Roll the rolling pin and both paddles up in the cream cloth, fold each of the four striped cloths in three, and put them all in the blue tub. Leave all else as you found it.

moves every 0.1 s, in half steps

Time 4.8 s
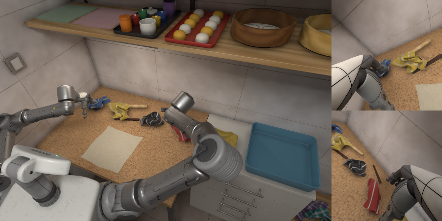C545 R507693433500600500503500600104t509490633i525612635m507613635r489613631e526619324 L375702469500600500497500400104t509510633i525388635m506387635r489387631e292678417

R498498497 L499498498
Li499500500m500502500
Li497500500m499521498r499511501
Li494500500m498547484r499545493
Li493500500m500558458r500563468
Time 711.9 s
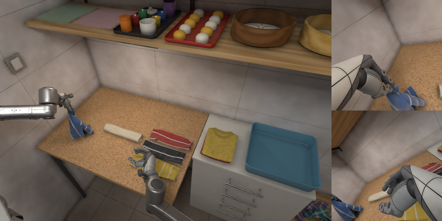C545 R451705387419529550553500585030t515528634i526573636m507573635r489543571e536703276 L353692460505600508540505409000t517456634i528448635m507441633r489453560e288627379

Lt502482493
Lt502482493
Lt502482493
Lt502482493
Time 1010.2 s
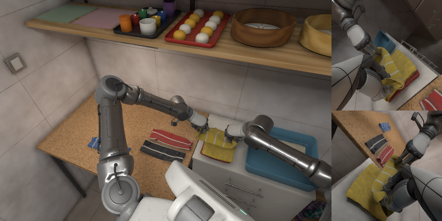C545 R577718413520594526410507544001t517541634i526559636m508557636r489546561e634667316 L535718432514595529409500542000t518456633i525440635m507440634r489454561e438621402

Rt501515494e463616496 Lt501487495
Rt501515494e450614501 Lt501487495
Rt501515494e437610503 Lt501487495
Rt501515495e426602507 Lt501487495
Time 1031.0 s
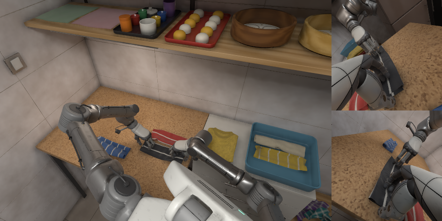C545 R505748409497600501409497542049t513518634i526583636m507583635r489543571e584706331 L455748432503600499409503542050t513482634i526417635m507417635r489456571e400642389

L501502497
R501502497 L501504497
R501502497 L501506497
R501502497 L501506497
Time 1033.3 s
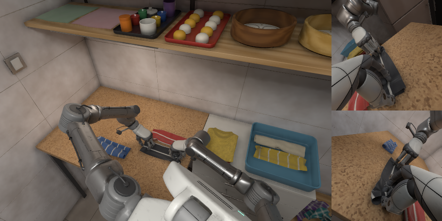C545 R503749410496600502409495541007t518542631i525566634m507564633r489543566e582706331 L457748431503600499409504541034t514480635i525430635m507430635r489456571e401642389

Rt498495502m500501501r500501497 Lt502479495r500500497
Rm500500501 Lt500491498i500504500m500503500r500500497
Rt499496501r500502499 Lt499501501i500501501m500500501r500500497
Rt499496501m500501501r500501501 Lt498505502r500500497
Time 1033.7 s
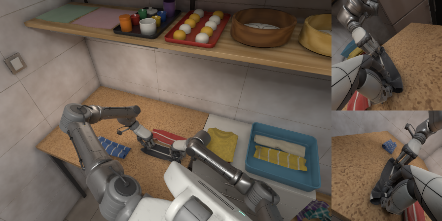C545 R503749410495600503409494541011t517539632i525567634m507565634r489545563e582706331 L458749431505600498409505542007t517459631i525436634m507435633r489456566e401643389

Ri501500501r500500503 Lt498505502m500500501r500499497
Rt499496502r500499504
Lt499503501m500499501
Rr500499502 Lt499503501i501500501r500500501
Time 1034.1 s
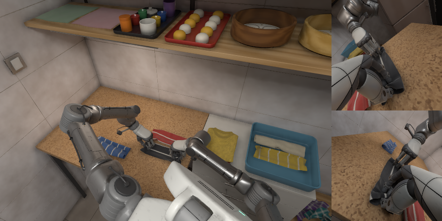C545 R503748410495600503409494542012t517538633i526566635m507566635r489544567e582706331 L458749431505600498409505542011t516463633i525436634m507435634r489455563e401643389

Rm500500501r500500502 Lm500499501r500500503
Ri500499500m500499501r500500502 Lt499503501
Lr500501503
Rt499497501 Lr500501503
hold
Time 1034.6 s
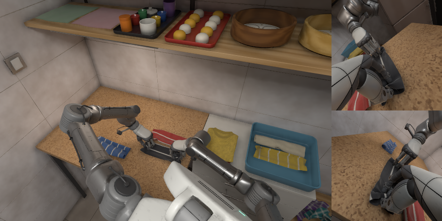C545 R503748410495600503409494542011t516538634i526566635m507565635r489544569e582706331 L458748431505600498409505542013t516464633i525436635m507435635r489456567e401643389

Rt499500500i500498500m500499500r500500501 Lt500501500i500501500m500501500r500500502
Rt500505499i499496499m500496499r500499500 Lt500495499i500503499m500503499r500500501
R499502498t501511496i499493498m500493497r500500497 L500502496t501489497i499506498m500506498r500499497
Rt501515495i499491497m500492497 Lt501486496i499508498m499507498r500500497
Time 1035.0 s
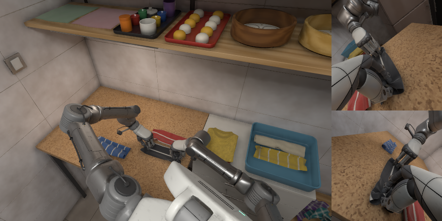C545 R502748410495600503409494541004t517542632i525563635m507561634r489544568e582706331 L458749431505600498409505542004t517458632i525438634m507438634r489456567e401643389

Rt501513495r500500497 L500504496t500489497r500500497
R501502497t500509497i499493498r500500497 Lt500492497i499507498m500505498r500500497
Rt500508497m499496498 Lt500492498i499507498m500506498
R499504498t500508497r500501497 L501502497t500492497i499507498r500499497
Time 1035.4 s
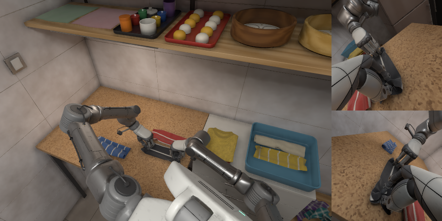C545 R502748410495600503409494541000t518545632i525562635m506559633r489544564e582706331 L458749431505600498409506542001t518456632i525439635m507439634r489456564e401643389

Rt500509497i499493498m500495498r500501497 Lt500492497i499508498r500499497
Rt500509497 L500504496t500491497m500506498
R502502499t500509497r500501498 Lt500490497r500499498
Rt500510497i499493498 L498504497t500490496i499508497m499506497
Rt500510496m499495498r499501499 Lt500489496m499506497
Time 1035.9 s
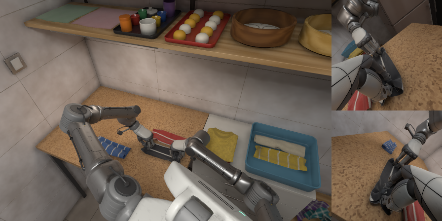C545 R502748410495600503409494541000t518545632i526561635m507558634r489546561e581706331 L459748431505600498409505542000t518457632i526440635m507440634r489454560e401643389

R501504497t500510496 Lt500489496r500499500
Rt500510496i498492497 Lt500489496
Rt500510496r500501500 Lt500489496
Rt500511496 Lt500489496
Rt500511496 Lt500489496
R502500499t500511496 L498500497t500489496
R502498499t500511496 L498498497t500489496
R501492497t500510496 L498492497t500489496
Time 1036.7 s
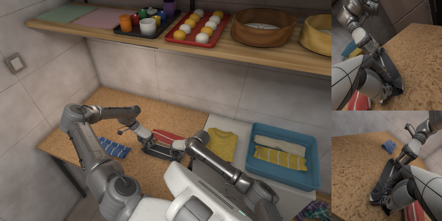C545 R502748410495600503409494541000t518545632i525561635m506558634r489547560e581706331 L459748431505600498409505542000t518457632i526440635m506440634r489453560e401643389

R501486497t500510496 L500486496t500489496
R501482497t500510496 L502482496t500489496
R501482497t500510497 L502480496t500489496
R501482497t500510497 L501482497t500489496
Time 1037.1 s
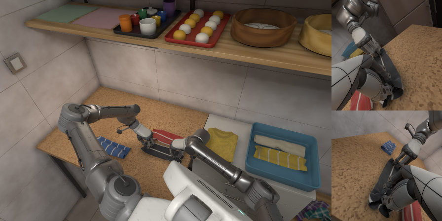C545 R502746410495600503409494541000t518545632i525560635m506558634r489547560e582705332 L459746430505600498409505542000t518457632i526440635m506441634r489453560e400641388

R501482497t500510496m500495498 L501482497t500489496
R499482498t500510496 L502482496t500489496
R499484498t500511496 L502482496t500489496
R500486496t500511496 L501486497t500489496
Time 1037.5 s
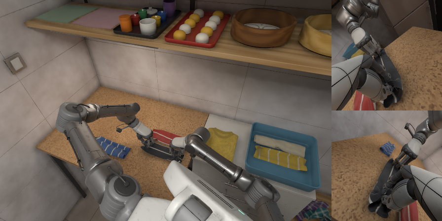C545 R502742410495600502409494542000t518546632i525560635m507558634r489547560e582704333 L459742430505600498409505542000t518457632i526440635m506441634r489453560e399639388

R501488497t500511496 L501488497t500489496
Rt500511496 Lt500489496
Rt500511496 Lt500489496
Rt500511496 Lt500489496
Rt500511496m500494498 Lt500489496
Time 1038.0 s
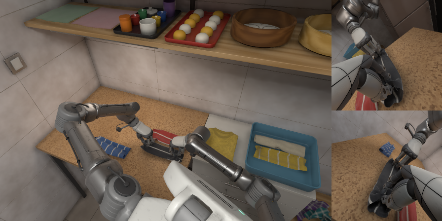C545 R502741411495600502409495541000t518546633i525560635m507558634r489547560e582703333 L459741430505600498409505542000t518457632i526440635m506441634r489453560e398639387

Rt500511496 Lt500489496
Rt500511495i499492497 Lt500489496
Rt501511496m499494497 Lt500489496
Rt501511496 Lt500489496
R501492497t501512496 L502492499t500489496
R502486496t501512496 L503486498t500489496
R502480496t501512496i498492498 L503478498t500489496
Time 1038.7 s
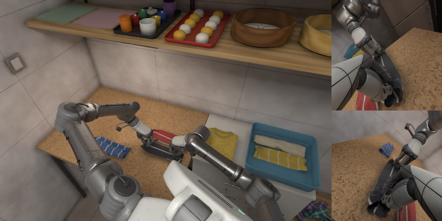C545 R502740410495600503409495541000t518546633i526560635m506557634r489547560e583703333 L459740430505600498409505542000t518457632i526440635m506441634r489453560e398638387

R503474498502500499500t501512495 L502474496503500501500t500489496
R503470498t501512495i498491497m500493497 L503468498t500489496
R503468498501500497500t501512495 L503466498t500489496
R503468498t501513495 L505466497502500499500t500489496e501484497
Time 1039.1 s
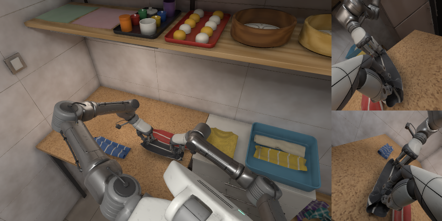C545 R502735411496600503409495541000t518545633i526559635m507557634r489547560e584701334 L459735431504600499409504542000t518457632i526440635m506441634r489453560e397635385

R504466500502500499500t501513495 L505466497t500489496
R503466498502500499500t501513495 L506466499502500499500t500489496
R503466498t501513495 L504466500503500501500t500489496
R503468498502500499500t501513495 L503468498t500489496
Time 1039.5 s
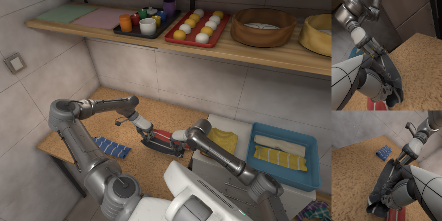C545 R503728411497600504409496541000t518545633i526559635m507557635r489547560e585697336 L460728431505600501409504542000t518457632i526440635m506441634r489453560e396632384

R503472498t501513495 L503472498502500499500t500489496
R503478498502500499500t501513495 L503478498502500499500t500489496
R502484499t501513495 L503482498t500489496
R501490497t501513495 L502488496t500489496
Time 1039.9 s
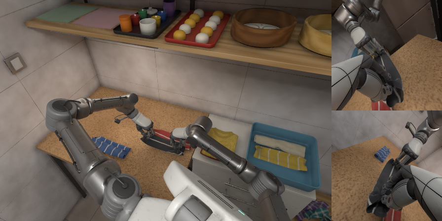C545 R504724411498600505409496541000t518545633i526559635m507557635r489547560e585695337 L461724431505600502409504542000t518457632i526440635m506441634r489453560e394630382

R501494497t501513495 Lt500489496
Rt501513495 Lt500489496
Rt501513495 Lt500489496
Rt501513495 Lt500489496
Rt501513495 Lt500489496
Rt501513495 L503496498t500489496
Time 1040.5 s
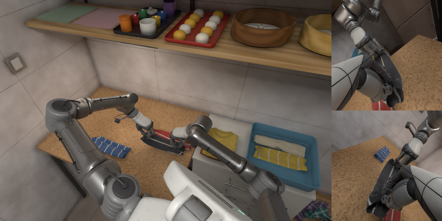C545 R504723411498600505409496541000t518545633i526559635m507557635r489547560e586695337 L461723431505600502409504542000t518457632i526440635m506441634r489453560e394630382

R511494499501500497500t501513495 L512494500502500499500t500489496
R523488501502500496500t501513495 L523488501504500500500t500489496
R536484503506502494500t501513495 L536484503508500498500t500489496
R546482504508502493500t501513495 L548480503510500497500t500489496
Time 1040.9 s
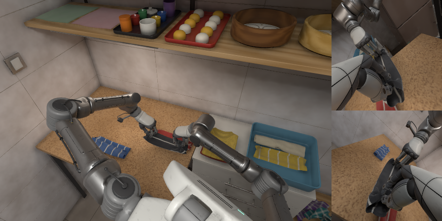C545 R509721412501600508409498542000t518545633i526559635m507557635r489547560e588694337 L467721432506600505409504542000t518457632i526440635m506441634r489453560e395630383

R554478506508500493500t501513495 L555478503510500497500t500489496
R557476507507500492500t501513495 L559476503510500497500t500489496e524492518
R559478506507500492500t501513495 L562478504510500497500t500489496
R560480505507500492500t501513495 L562478504510500497500t500489496
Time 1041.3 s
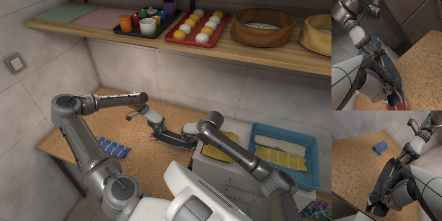C545 R521717414506599513409500542000t518545633i526559635m507557635r489547560e595691336 L479717434508599511409502542000t518457632i526440635m506441634r489453560e399628385

R562482504505500493500t501513495 L562482504508500498500t500489496
R561484502505502493500t501513495 L562484504508500498500t500489496
R561488502504502495500t501513495 L563490501508500498500t500489496
R563494501504500495500t501513495 L564492498507500496500t500489496
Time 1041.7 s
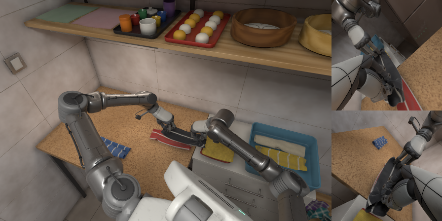C545 R534714416510598516410503543000t518545633i526559635m507557635r489547560e603689333 L492715435509598516409501542000t517457632i526440635m506441634r489453560e404628389

R563496501502500496500t501513495 L564494498507498496500t500489496e540498526
R562498499502500495500t501513495 L564496498t500489496
R562496499t501513495 L564496498506500499500t500489496
R564496498502500496500t501513495 L561498498506500499500t500489496
